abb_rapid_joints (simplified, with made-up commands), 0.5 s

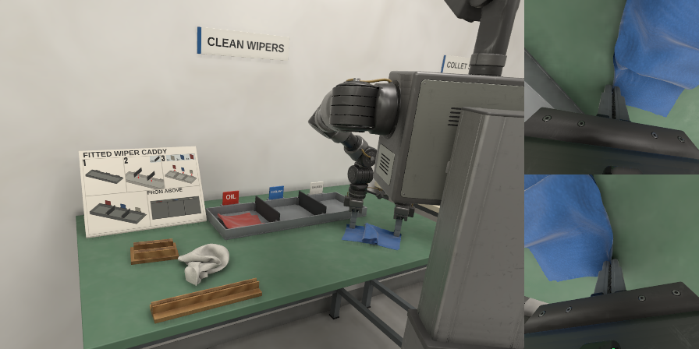R joints 75 3 -111 72 -65 -8 88, 509 -53 14, 0 0 -100, 95 -30 0, 3. L joints 81 5 -123 69 -55 2 57, 549 108 14, 0 1 -100, -98 19 0, 3. Torso joints 845. Base. Camera -770 429 583, 96 3 -28, 5 -100 6
T_ROB_R: MoveAbsJ [74.9,2.7,-111.0,72.2,-64.9,-7.9,88.2], v10, fine, tool0;
T_ROB_R: g_MoveTo 2.6;
T_ROB_L: MoveAbsJ [80.6,4.9,-123.1,69.2,-55.4,2.3,57.0], v10, fine, tool0;
T_ROB_L: g_MoveTo 2.5;
Set_torso [844.9];
Set_base [0.0,0.0,0.0];

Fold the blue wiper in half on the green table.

T_ROB_R: MoveAbsJ [79.9,6.3,-109.0,84.5,-69.0,-8.2,95.3], v100, fine, tool0;
T_ROB_R: g_MoveTo 0.4;
T_ROB_L: MoveAbsJ [86.9,9.7,-122.0,80.8,-57.7,1.6,60.4], v100, fine, tool0;
T_ROB_L: g_MoveTo 0.0;
